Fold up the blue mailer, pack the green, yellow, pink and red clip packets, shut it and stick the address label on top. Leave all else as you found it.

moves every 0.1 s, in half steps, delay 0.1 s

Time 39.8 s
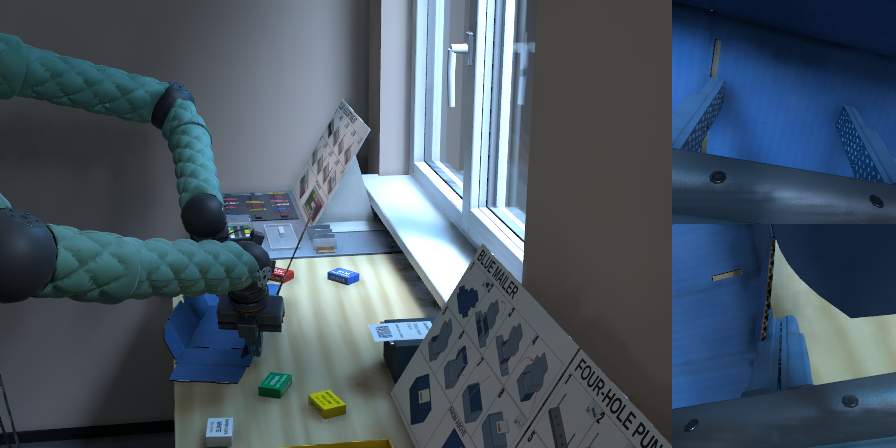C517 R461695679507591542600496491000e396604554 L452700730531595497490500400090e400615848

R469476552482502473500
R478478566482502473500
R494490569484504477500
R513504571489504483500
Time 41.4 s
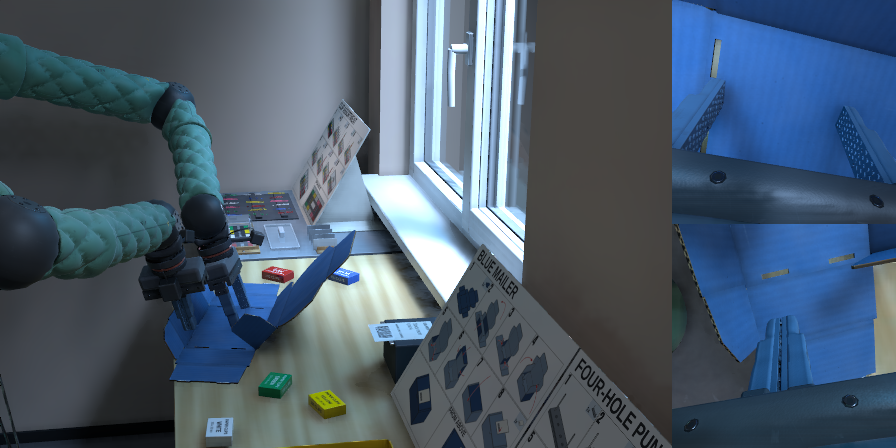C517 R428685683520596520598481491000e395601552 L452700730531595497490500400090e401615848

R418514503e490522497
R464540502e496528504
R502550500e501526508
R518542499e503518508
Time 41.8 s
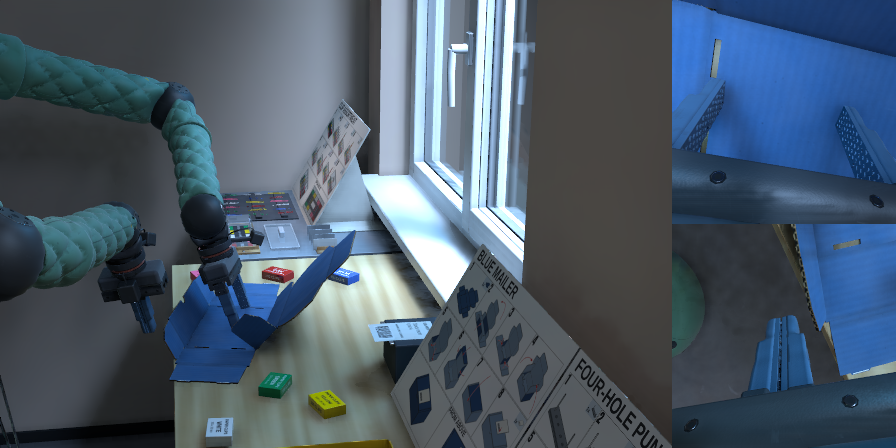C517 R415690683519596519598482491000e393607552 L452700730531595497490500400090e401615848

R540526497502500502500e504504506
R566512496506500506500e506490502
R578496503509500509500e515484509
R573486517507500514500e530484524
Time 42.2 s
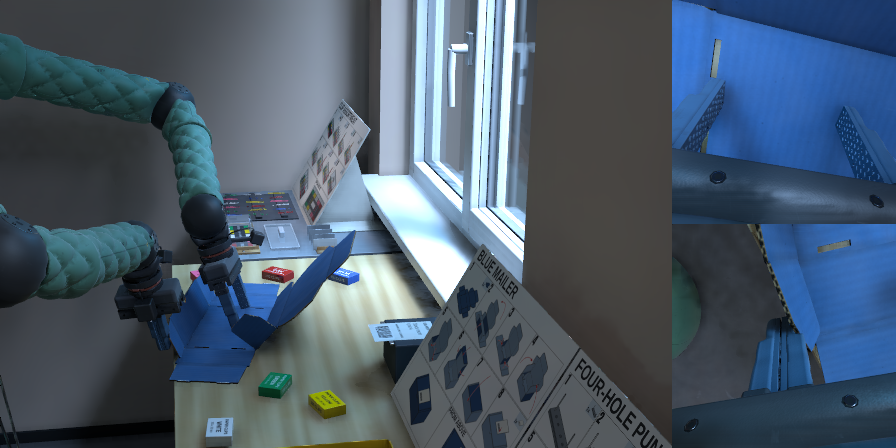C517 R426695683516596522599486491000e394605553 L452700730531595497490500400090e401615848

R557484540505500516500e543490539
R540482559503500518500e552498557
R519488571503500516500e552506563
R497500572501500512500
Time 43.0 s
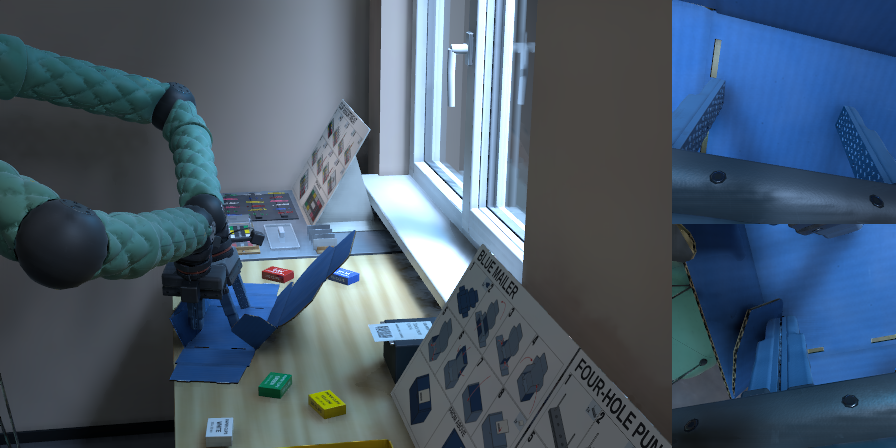C517 R432695705498597526599505491000e410608572 L452700730531595497490500400090e401615848

R556462468480500497500
R551446459478500497500e523442511
R539436451476500498500
R531432450476498498500
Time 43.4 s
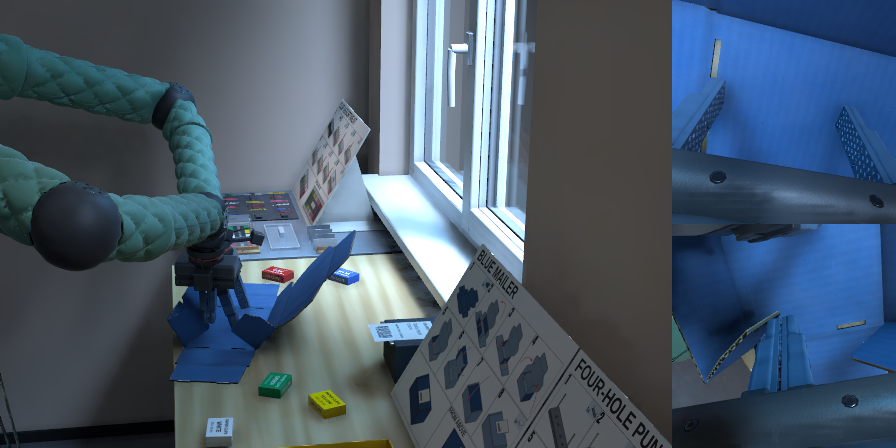C517 R442686698500599511600501490000e414597574 L452700730531595497490500400090e401615848

R519446461482498499500
R509474479
hold
hold
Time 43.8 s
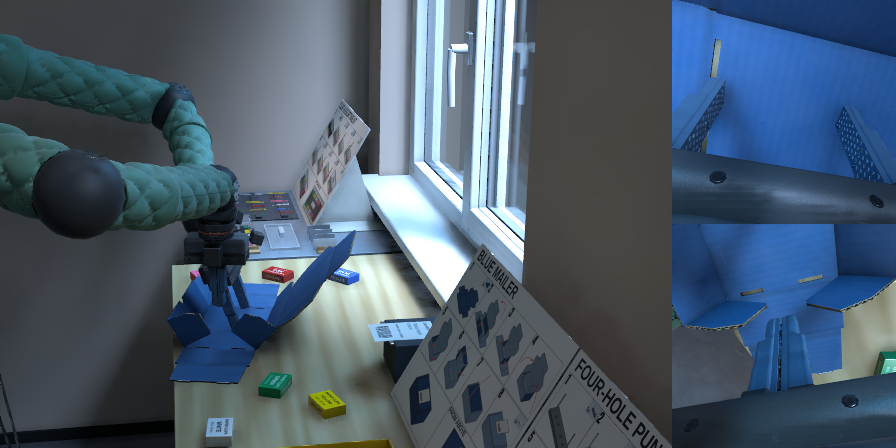C517 R446678691500600501600500491000e414591573 L452700730531595497490500400090e401615848

hold
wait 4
R498498498500500500540
R498498498500500500540
R500498500500500500540
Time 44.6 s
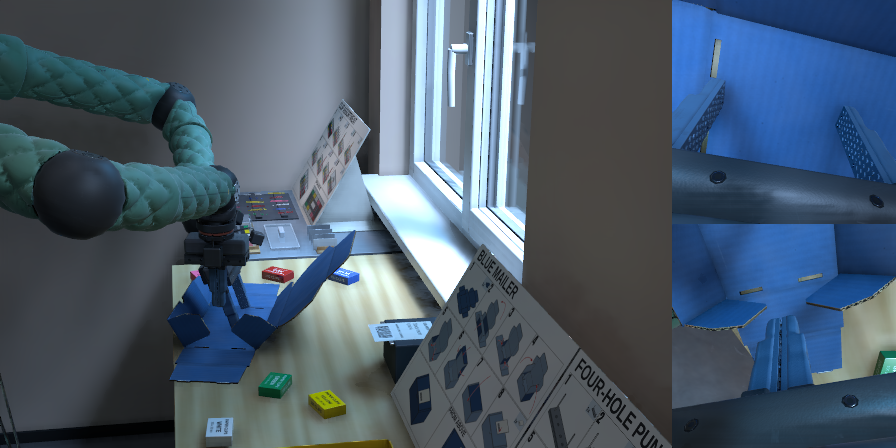C517 R446678691500600501600500491000e414591573 L452700730531595497490500400090e401615848

R500498500500500500540
R498498500500500500540
R498498500500500500540
R500498500500500500540
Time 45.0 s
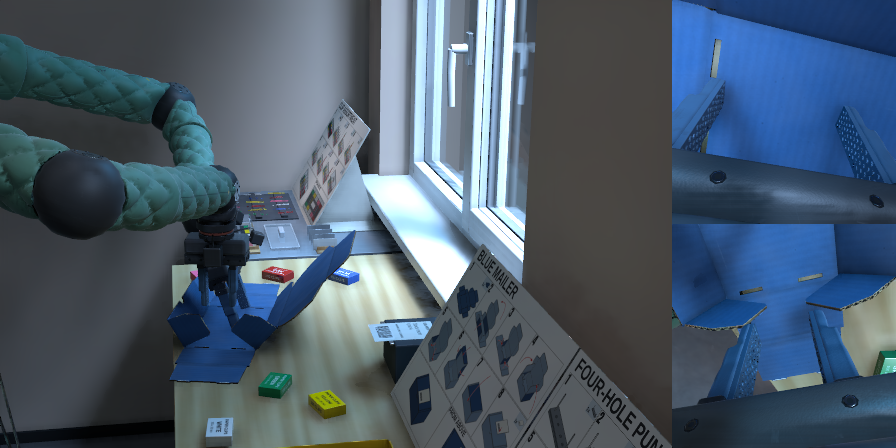C517 R446678691500600501600500491052e415591573 L452700730531595497490500400090e401615848

R500498500500500500540
R498498498500500498536
hold
hold
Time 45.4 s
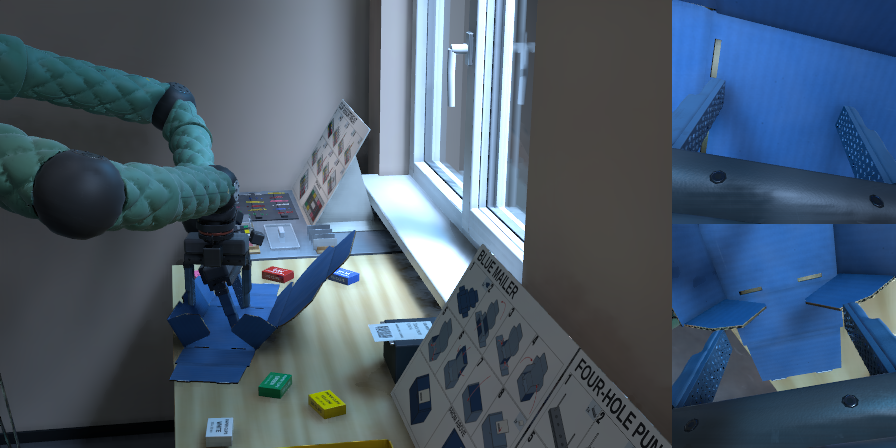C517 R446678691501600500600499491110e414591573 L452700730531595497490500400090e401615848

hold
R500508500
R500524500
R498534500
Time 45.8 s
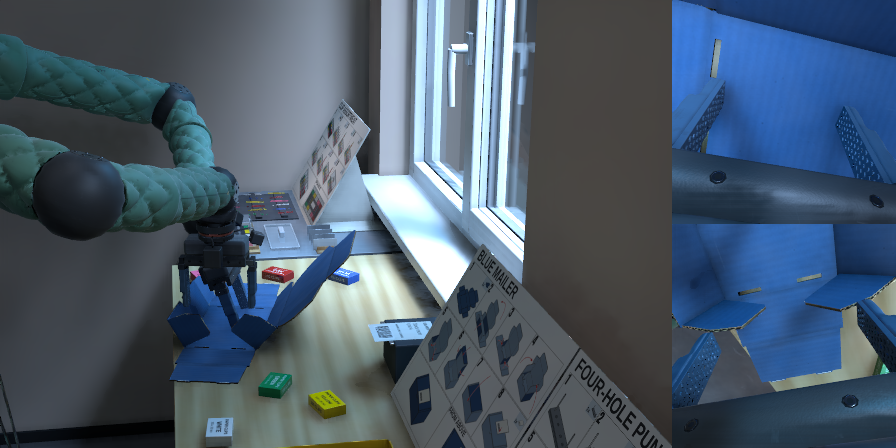C517 R446680691501600500600499491110e414593573 L452700730531595497490500400090e401615848

R498536500
R498526500e505512512
hold
R496524498
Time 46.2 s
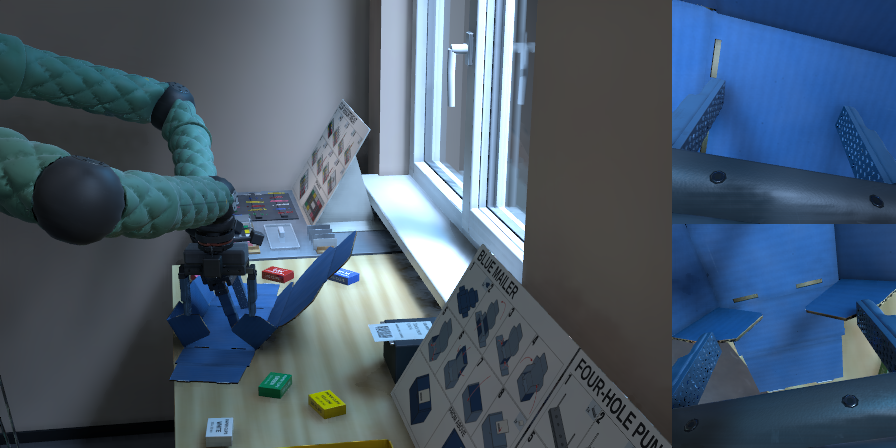C517 R446683691503600500600497491109e415593574 L452700730532595497490500400090e401615848

hold
hold
R496532498500500506460
R496538498500500506460
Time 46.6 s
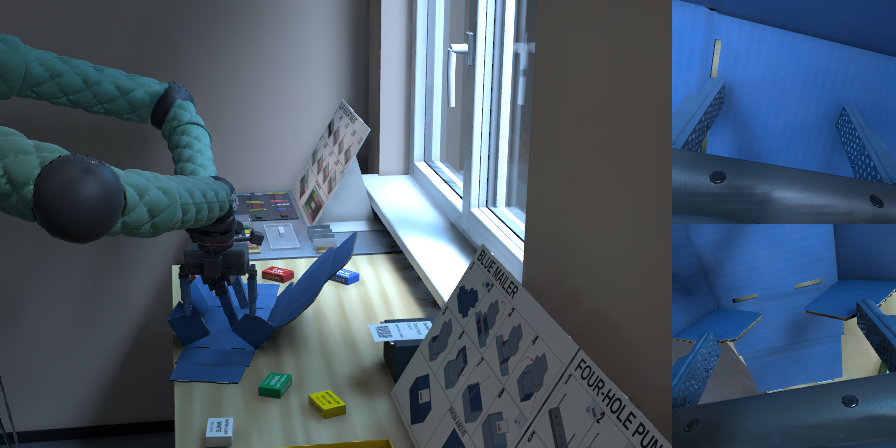C517 R447683691503600500600497491109e415593574 L452700730531595497490500400090e401615848

R492544499500500506460
R492550499
R492556499
R490558499
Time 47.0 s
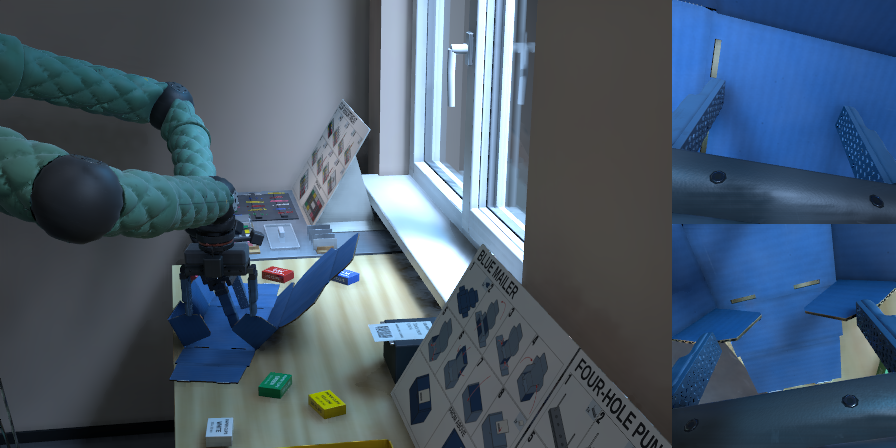C517 R447683691505600500599495491085e415594574 L452700730532595497490500400090e401615848

R502498500500500502508 L502500500500500500500
hold
hold
hold
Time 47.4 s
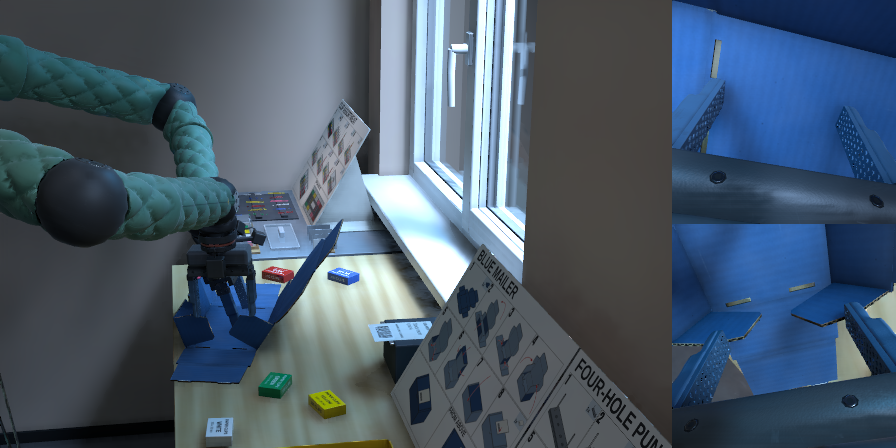C517 R449683691504600500599496491093e415594574 L453700730531595497490500400090e401615848

hold
R492500499500500498500
hold
hold
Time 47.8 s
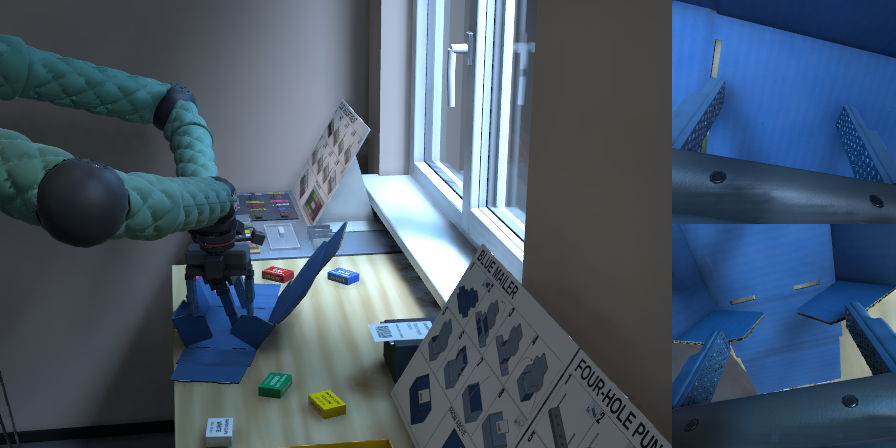C517 R447683691504600500599496491093e415594574 L453700730532595497490500400090e401615848

R492512499500500502500 L498512500
R486520499500500506500 L500522500
R486522499 L500524500
R494522498498500502500
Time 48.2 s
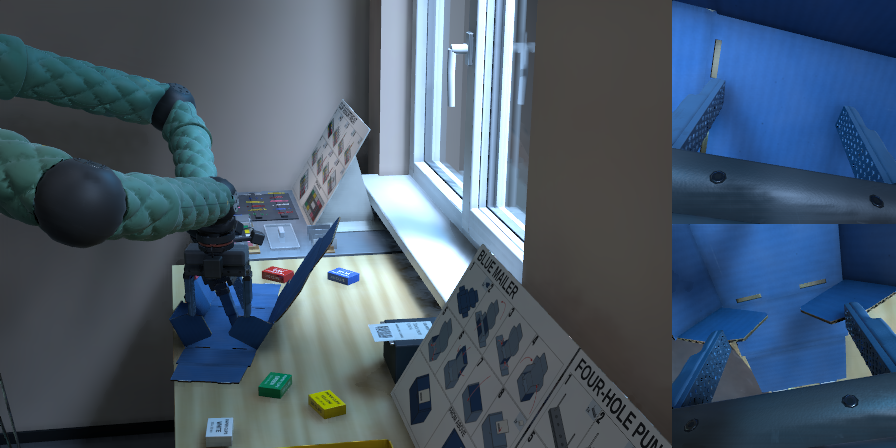C517 R446683691501600501600500491092e414594574 L453700730532595497490500400090e400616848

hold
R500522498500500498500
R498522498500500498460
R496524498500500500460
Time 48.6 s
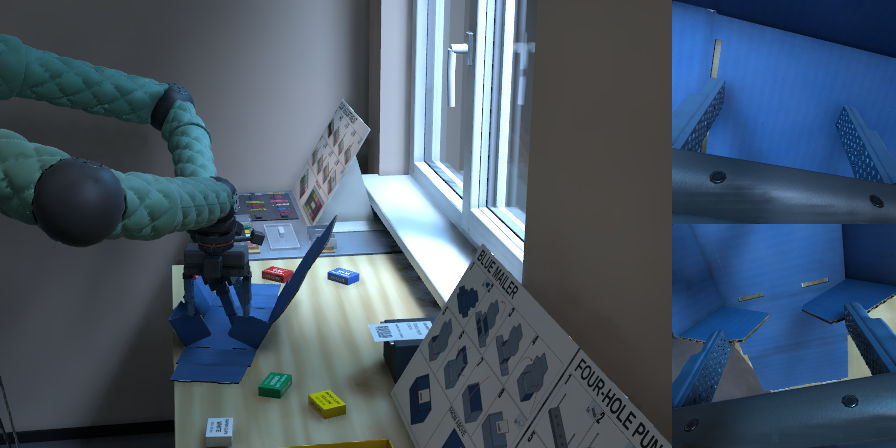C517 R446683691501600500600499491092e415595574 L453700730532595497490500400090e400616848

R496528498500500500460
R498530498500500500460
R498526498500500498460
R496520498500500498473
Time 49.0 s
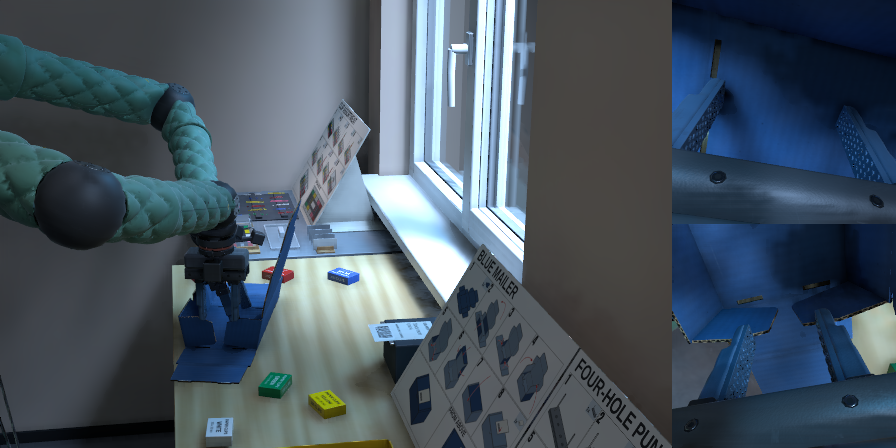C517 R446686691501600500600499491028e415596575 L453700730532595497490500400090e401616848

R496510498
hold
R498506498
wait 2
R498514498 L501488512494502498460
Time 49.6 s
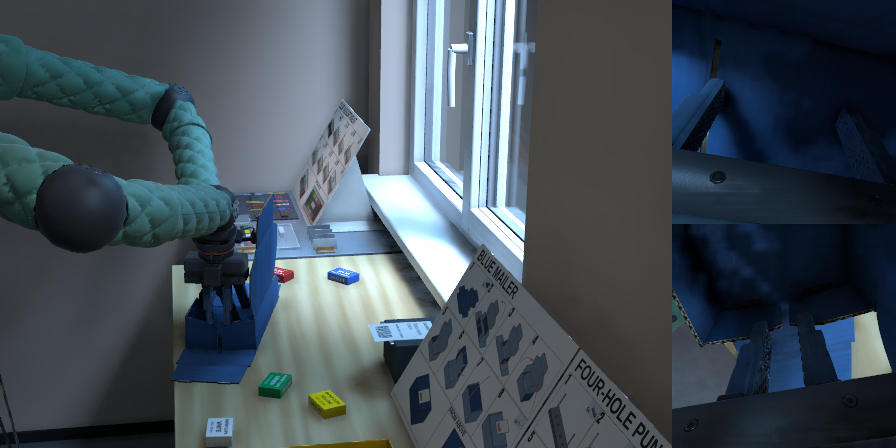C517 R446687691501600500600499491022e415596575 L453700730532595497490500400090e401616848

R498520498 L504456528488504497460e473476544
L509440551484504495460e458460565
L510444567484506493460e445460574
L519452577486506493460e439466572
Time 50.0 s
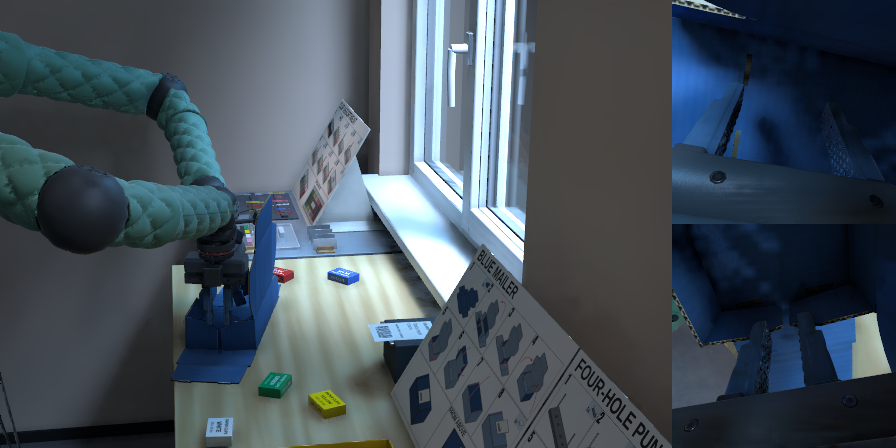C517 R446687691500600500600500491022e415597575 L455690740535593486487490401050e391609861

L529456574485506491460e440470564
L546468565483506483469e443482554
L562482552483508479500e456494537
L574496529489506479500e487506509
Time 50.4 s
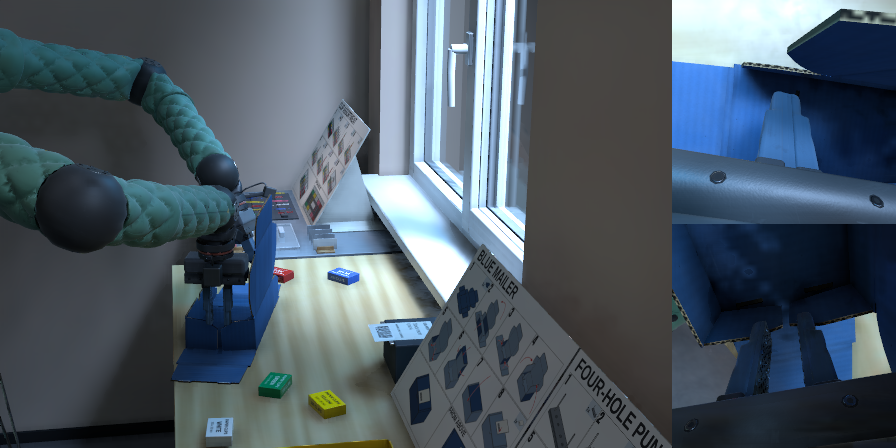C517 R446687691500600500600500491022e414597574 L465684754543586473480480404000e378604874

L574508503495502482500e517514483
L544534493500500496500
L502552494501498510500
L462540499503498514500
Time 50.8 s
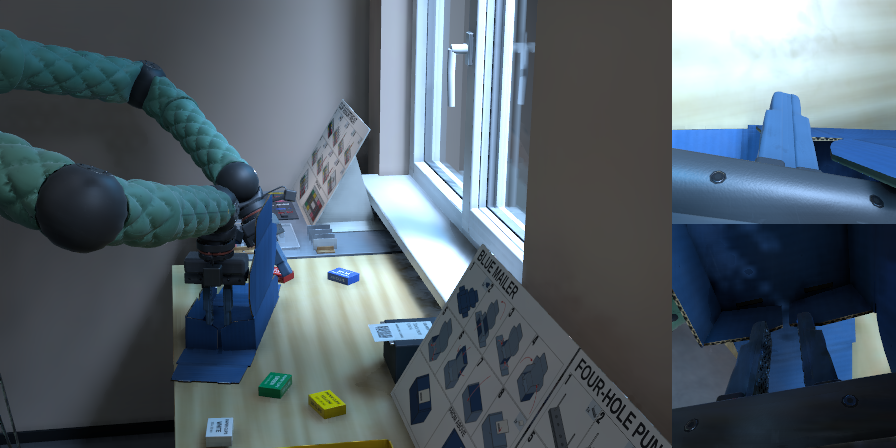C517 R446687691500600500600500491022e415596575 L474690755546584471479479405000e381607871

L436512500505498514500
L425500487507496514500e504498498
L428500467511496513500e521500485
L444500446515496517500
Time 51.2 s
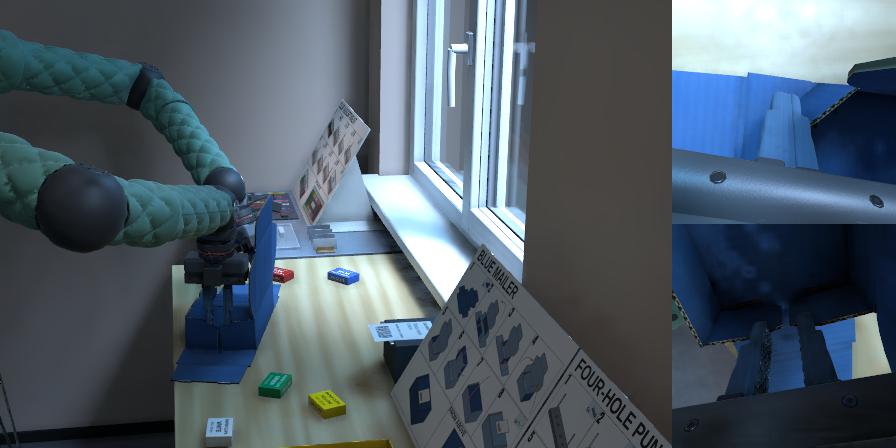C517 R446687691500600500600500491022e414597575 L460692752538589477483482403000e381607871

L465500432517494521500
L489498427515496519500
L511498427513498513500e575506423
L532498440509498507500e565504428
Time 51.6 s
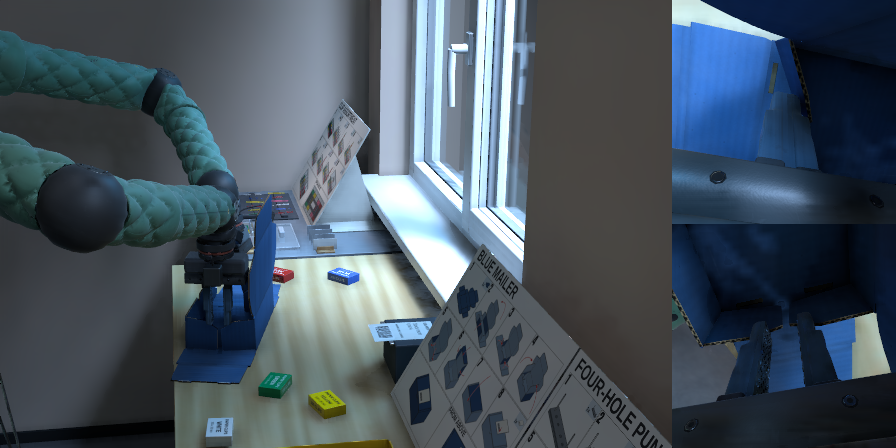C517 R446687691500600500600500491022e415596575 L457692738527596488488491401000e395609857

L537496459504498504500e545504447
L495490490500500504500e511500487
L447482519498502506500e480494527
L431476545497500508500e459488551
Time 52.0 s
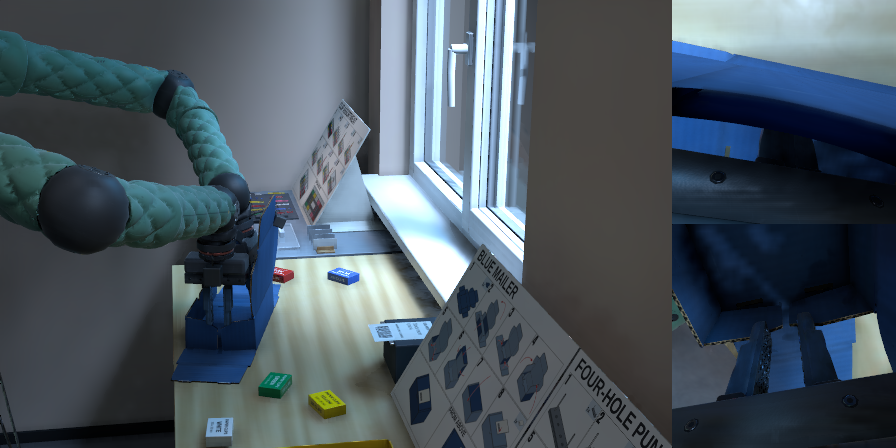C517 R446687691500600500600500491022e415596575 L456691735523597490489492401000e398608855

L438472556497500508500e454480557
L446472564497502508500
L450474567497502508500
L451478571497500508500
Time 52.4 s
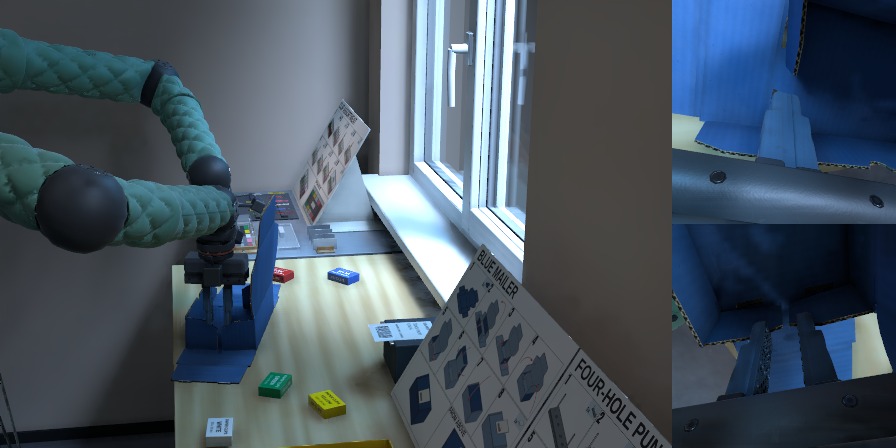C517 R446687691500600500600500491022e414597575 L444685748517598487488489401000e386603868

L448484566497500508500
L433498547e447486544
L425514523
L456536507500500502500
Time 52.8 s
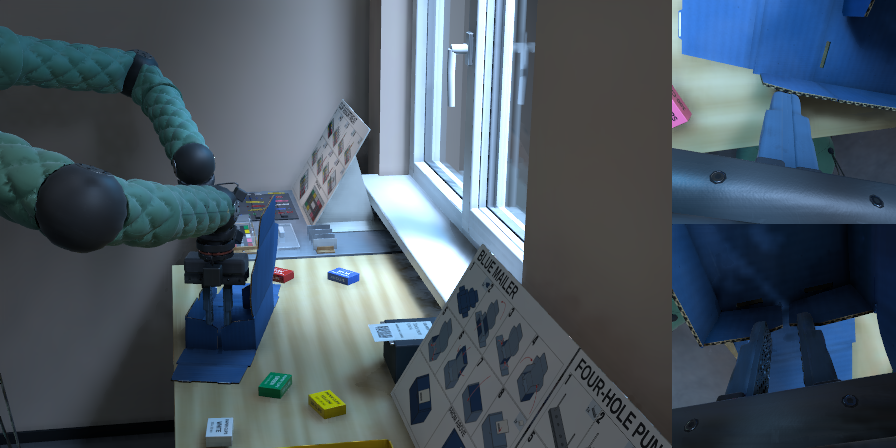C517 R446687691500600500600500491022e414596574 L430685759514598485489487402000e373600879

L500550498
L540536493
L561512488
L564500474504500504500e557506456
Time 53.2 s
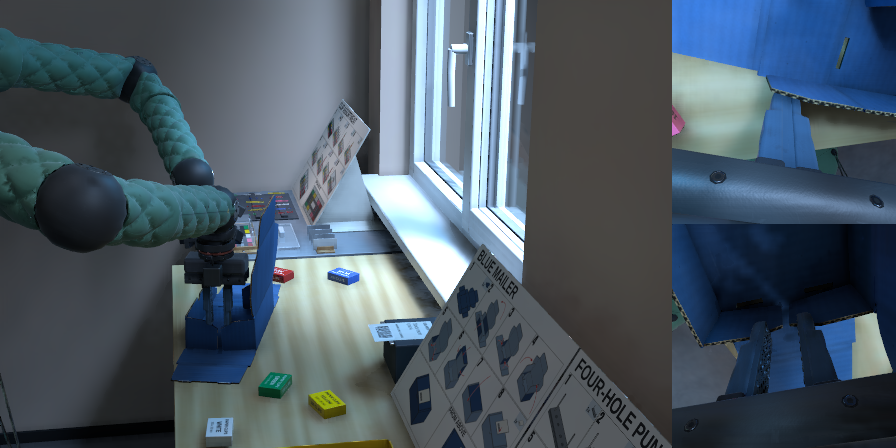C517 R446687691500600500600500491022e415596575 L436693758513598485489486402000e376604875

L557498456509500507500e576504439
L542496439513500509500e587504424
L519496429515498511500
L495496428513498511500
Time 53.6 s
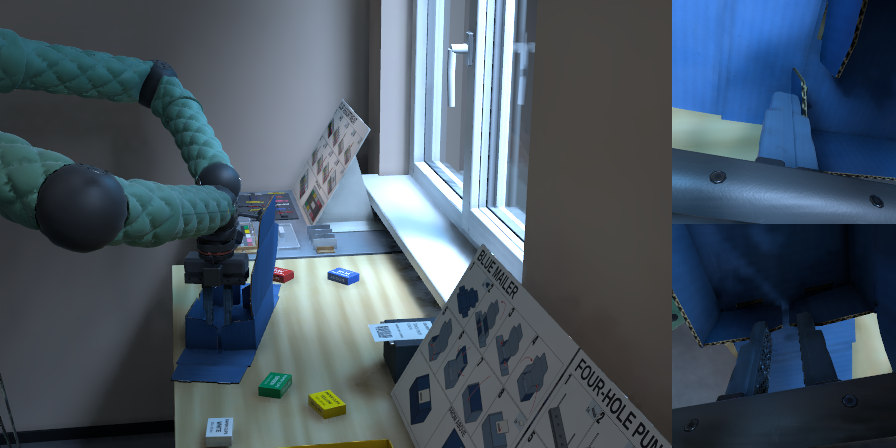C517 R446687692500600500600499491021e415596575 L445692747505600494490494401000e392605861

L473498432511500511500
L454498447507500512500
L450496465505500510500
L485488485501500492500
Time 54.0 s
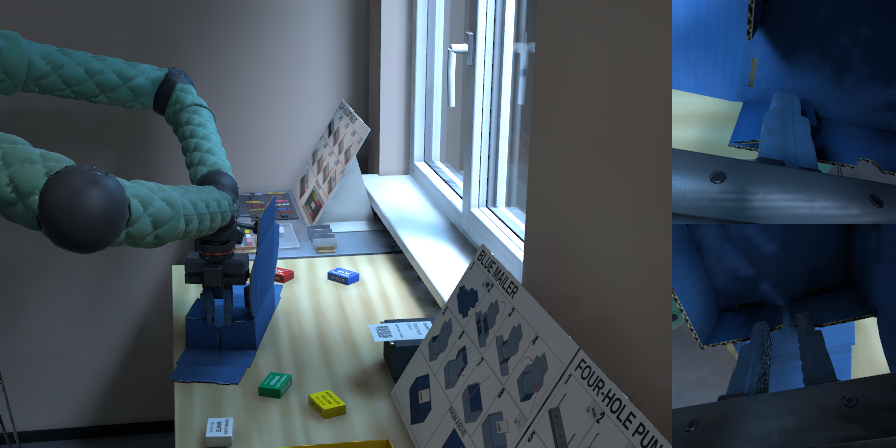C517 R446687691500600500600500491021e415596575 L438692736497600500491500400000e400607852

L524480502498500472500e497488508
L537472516496500464500
L530468522495500462500
L514466529497500460500
